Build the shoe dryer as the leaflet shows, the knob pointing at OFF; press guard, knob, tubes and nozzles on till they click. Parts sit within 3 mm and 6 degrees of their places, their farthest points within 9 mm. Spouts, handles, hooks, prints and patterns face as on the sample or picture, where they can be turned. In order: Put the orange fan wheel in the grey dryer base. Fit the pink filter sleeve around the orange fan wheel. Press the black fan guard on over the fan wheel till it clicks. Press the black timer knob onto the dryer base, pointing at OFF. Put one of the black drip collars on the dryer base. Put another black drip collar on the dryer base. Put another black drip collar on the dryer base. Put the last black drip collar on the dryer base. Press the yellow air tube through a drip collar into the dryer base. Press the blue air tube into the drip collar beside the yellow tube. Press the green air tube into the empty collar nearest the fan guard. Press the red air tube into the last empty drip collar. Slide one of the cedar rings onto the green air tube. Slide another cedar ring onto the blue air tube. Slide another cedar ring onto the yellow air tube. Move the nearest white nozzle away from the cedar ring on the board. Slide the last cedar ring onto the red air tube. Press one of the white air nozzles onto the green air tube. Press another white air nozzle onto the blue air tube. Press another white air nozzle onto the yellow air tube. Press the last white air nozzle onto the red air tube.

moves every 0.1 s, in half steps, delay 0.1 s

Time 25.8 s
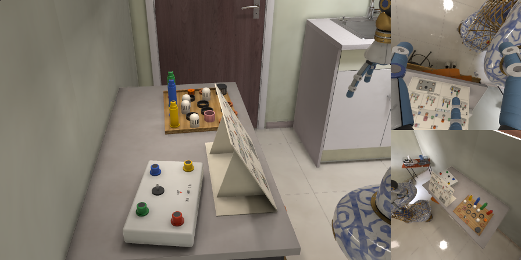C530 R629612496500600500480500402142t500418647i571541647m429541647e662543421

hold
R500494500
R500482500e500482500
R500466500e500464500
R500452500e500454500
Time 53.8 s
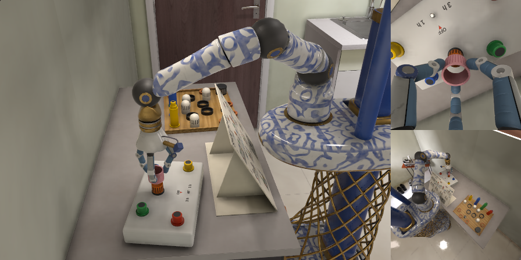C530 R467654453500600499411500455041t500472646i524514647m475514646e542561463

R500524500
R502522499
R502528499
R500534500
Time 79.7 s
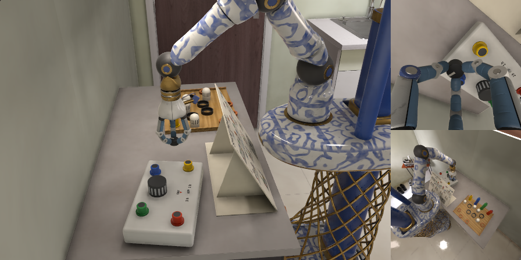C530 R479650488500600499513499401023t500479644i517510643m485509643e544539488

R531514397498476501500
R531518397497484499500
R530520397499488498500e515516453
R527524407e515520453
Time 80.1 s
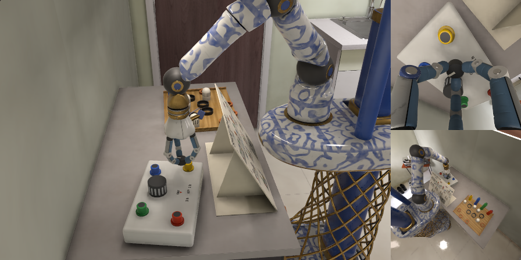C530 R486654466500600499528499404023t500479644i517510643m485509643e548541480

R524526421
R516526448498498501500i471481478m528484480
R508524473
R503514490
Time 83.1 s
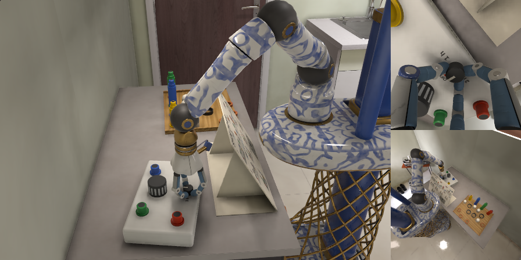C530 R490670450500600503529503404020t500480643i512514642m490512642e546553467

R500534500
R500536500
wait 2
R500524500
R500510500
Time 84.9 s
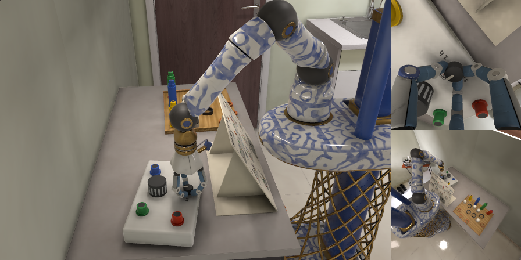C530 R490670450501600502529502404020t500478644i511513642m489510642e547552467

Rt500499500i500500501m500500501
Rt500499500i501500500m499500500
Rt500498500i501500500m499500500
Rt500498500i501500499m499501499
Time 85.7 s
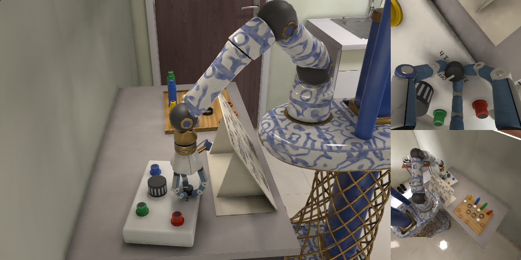C530 R490670450501600502529502404028t500474644i515515642m485512642e547552467

R500500500
R500490500
R498476501
R500462500t500499501i504500502m495502502
R500456500i507500503m492502503
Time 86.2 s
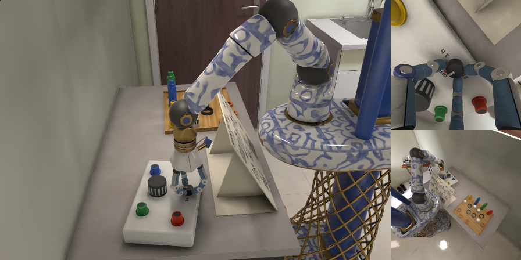C530 R490667450501600502529502404030t500472645i515515642m485513642e548551468

R502468504t500499502i509500504m491502504
R502486506i507500503m493501503
Rt500499501i505500502
Rm497501501
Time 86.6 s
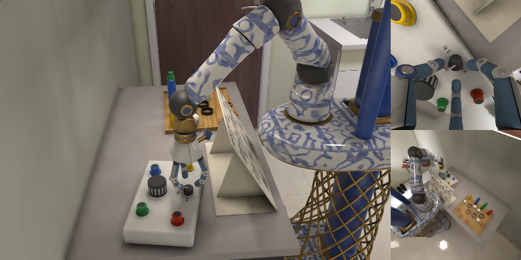C530 R490661451501600502529501404041t500471646i524515646m476515646e550547470

Rt500499500
Ri501500500
Rt500503500i498498500m503498500
Rt500505500i496497500m505497500
hold
Rt500505500i496498500m505497500
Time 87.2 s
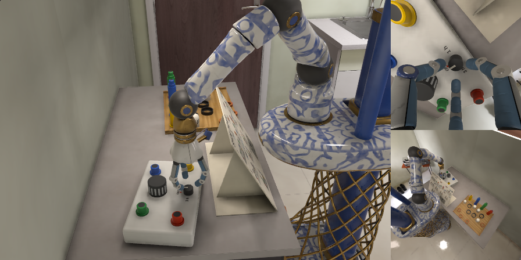C530 R490661451501600502529501404037t500473647i523513647m477513647e550547470

Rt500505500i495498500m505497500
Rt500505500i496498500m505497500
Rt500505500i496498500m505497500
Rt500505500i496497500m505497500
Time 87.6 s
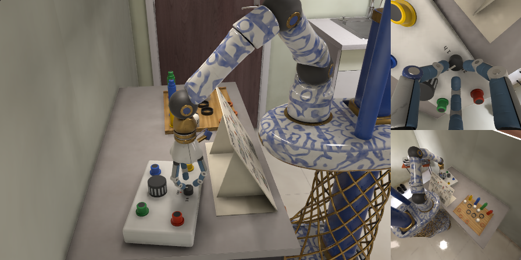C530 R490661451501600502529501404026t500479647i519511647m482510647e550547470

Rt500505500i496497500m505497500
Rt500505500i496497500m505497500
Rt500505500i495497500m505497500
Rt500505500i495498500m505497500
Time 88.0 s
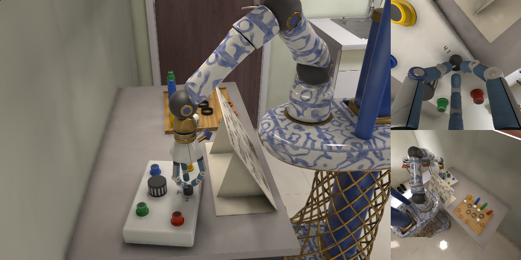C530 R490661451501600502529501404014t500485647i514508647m488507647e550547470

Rt500505500i495498500m505497500
Rt500505500i495497500m505497499
Rt500505500i495497500m505497499
Rt500505500i495497500
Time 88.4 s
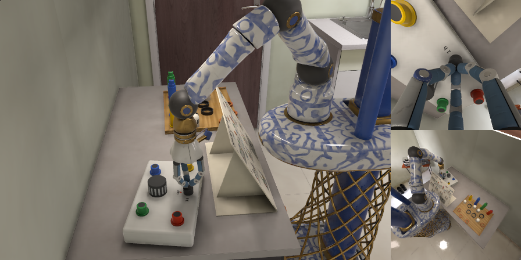C530 R490661451501600502529501404002t500491647i509505647m493504647e550547470

Rt500501499i498499499m502499499
R500504500t500505498i494496497m506496497
R500510500i494496496m507496496
R500512500m507496497
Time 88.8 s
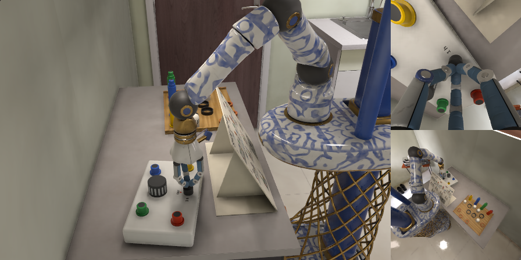C530 R490662451501600502529501404000t500492647i507504647m494504647e550547469

R500510500i494497497
hold
hold
hold
R500510500
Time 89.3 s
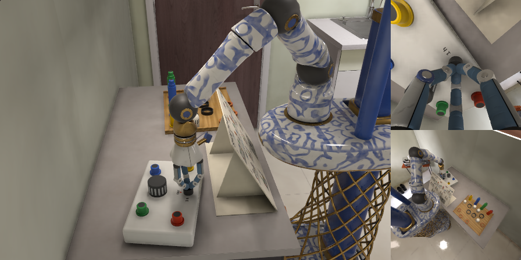C530 R490663451501600502529501404000t500493647i507504647m494504648e549548469

R500518500
R501524502m505497497
R501532502t500511493i485492490m514492490
R501534502t500519488i476487482m524486482
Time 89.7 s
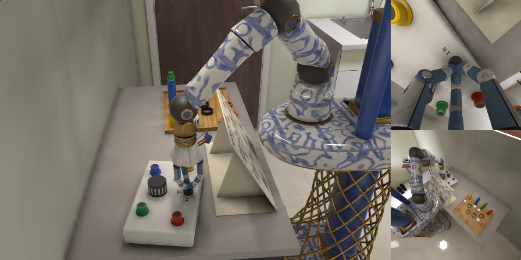C530 R490664451500600501529501404000t500493647i507504647m495504647e548549469

R501536502t500522486i473485479m527484478
hold
R501536502
R501538502
R501540502
R503542501
R503544501
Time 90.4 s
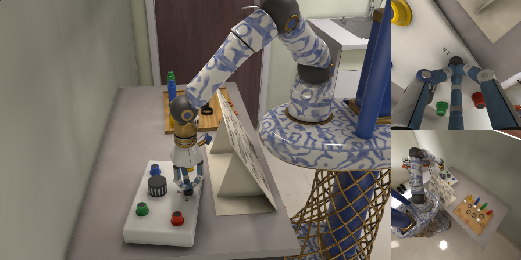C530 R490665451500600501529501404000t500494646i506503645m495504646e548549469

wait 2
R501534502t500517490i478487484m522486483
R501524502t500502496i493496493m507495493
R503508501t500484500i511507500m487506500
R503490501t500479501i518511501m481510501e509496496
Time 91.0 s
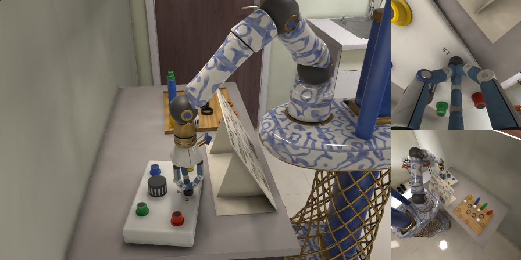C530 R490665450500600501529501404000t500494645i506503645m495504645e548549469

R501478502t500480503m482510503
R501476502m488507502
R498488501i505503501
R498496501t500499500
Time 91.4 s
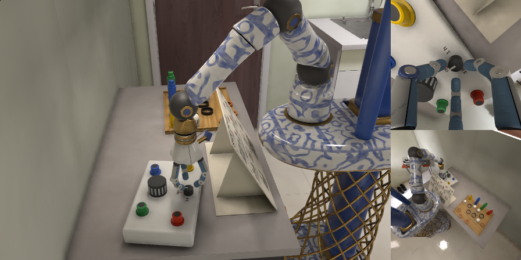C530 R490661451501600502529501404036t500473647i522513646m478513646e550547469

hold
hold
R501514502
R501528502498500501500
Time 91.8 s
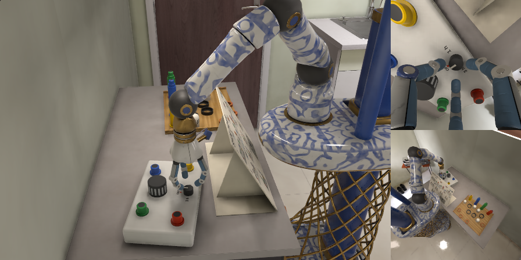C530 R490661451501600502529501404039t500472647i524514647m476514647e550547469

R500534500496500502500
R502530499496500500500
hold
R501506502
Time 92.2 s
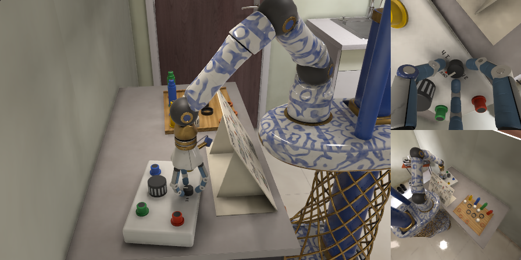C530 R490667451501600500529499404039t500472647i524514647m476514647e547549469

hold
R500500500
Rt500503500i498498500m503499500
Rt500505500i496497500m504497500
Rt500505500m504497500
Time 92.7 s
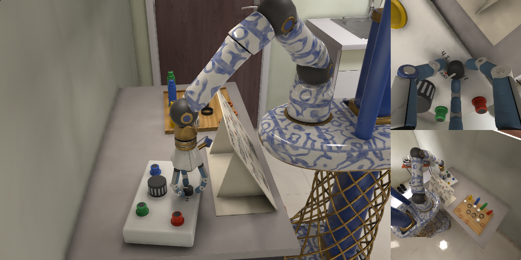C530 R490668451501600500529499404037t500473647i523513647m477513647e547550469

Rt500505500i495498500m504497500
Rt500505500i495498500m505498500
Rt500505500i495498500m505498500
Rt500501500i499499500m501499500
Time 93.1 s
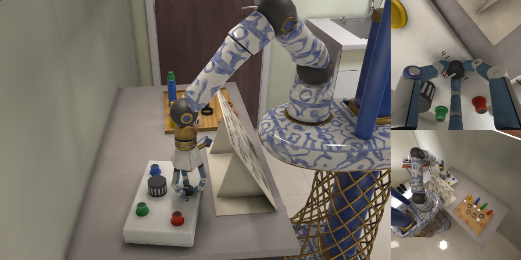C530 R490668451501600499529499404027t500479647i518511647m481511647e547550469

Rt500506497i493496496m507496496
Rt500510495i487492493m513492493
Rt500514493i483490490m518490490
Ri484491492m517490491
Rt500511495i487492493m514492493
R500498500t500509496i490494495m512493494
R500496500
R500494500
R500494500i489493495m512492494
Rt500511495i487492493m514491492
Rt500512494i485491492m516490491
Rt500513494
Rt500510496i488493494m512492494
Rt500503499i496498498m504497498
Rt500499500i501500500m499500500
Rt500499500i501501500m499501500
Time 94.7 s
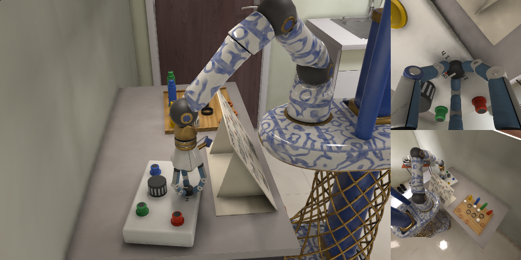C530 R490667451501600500529499404025t500479647i517510646m482510647e547550469

Rt500498500i502501500m498501500
Rt500498500i502501500m498501500
Rt500495500i505503500m495503500
Rt500490500i509505500m491505500
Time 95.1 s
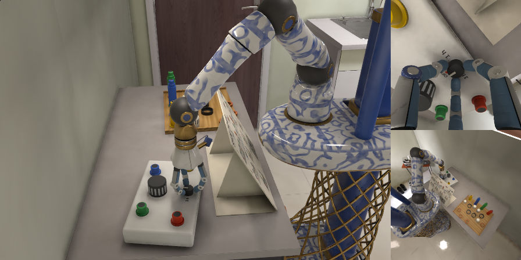C530 R490667451501600499529499404031t500476647i520512647m479512647e547549469

Rt500485500i513508500m487508500
Rt500487500i512507500m489507500
hold
hold
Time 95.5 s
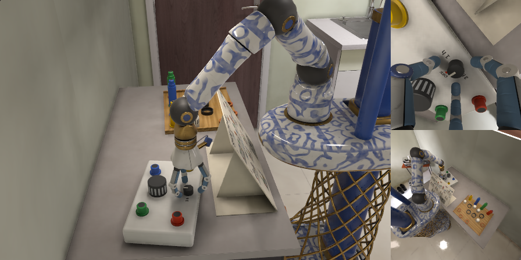C530 R490667451501600499529499404060t500462647i532519647m467519647e547549469

hold
hold
R500496500
R500484500
R499466503
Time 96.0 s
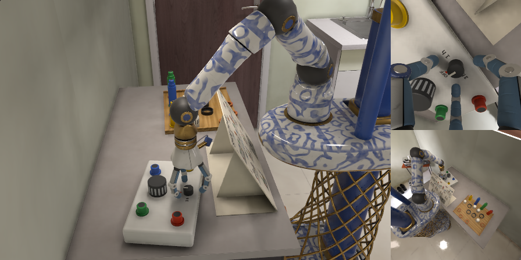C530 R490666451501600500529499404065t500460647i535520647m465520647e547549470

R499440507
R495420515500502500500
R491410532e529460529
R485410549500504500500
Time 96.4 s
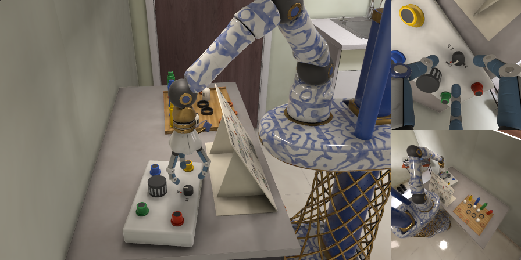C530 R489653453500600499529499404065t500460647i535520647m465520647e551543473

R478418569500506500500
R473432582502508499500
R469448594502510499500
R469460599500512500500
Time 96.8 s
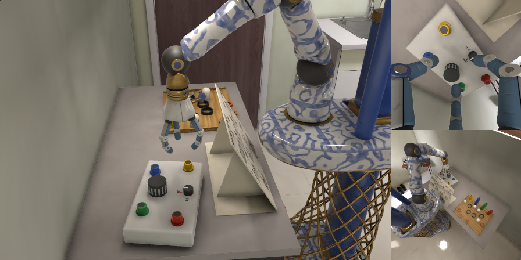C530 R484636468500600499524499403065t500460647i535520647m465520647e555535482

R468472602500512500500e485492532
R467480604502512499500e479500528
R469488603502514499500e475504528
R467492606500514500500e471506529
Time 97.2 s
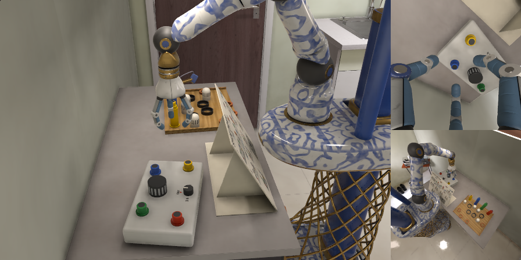C530 R477631490500600499515499401065t500460647i535520647m465520647e552533490

R470494607500514500500
R472494606500514500500
R475494609501514502500
R480494610501514502500
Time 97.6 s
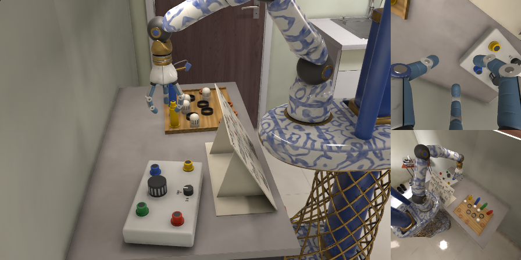C530 R471629513500600499505499400065t500460647i535520647m465520647e545535497

R484494610502514499500
R488496609502514499500e470516534
R492496609501514502500e474516537
R498494611501514502500e476516542
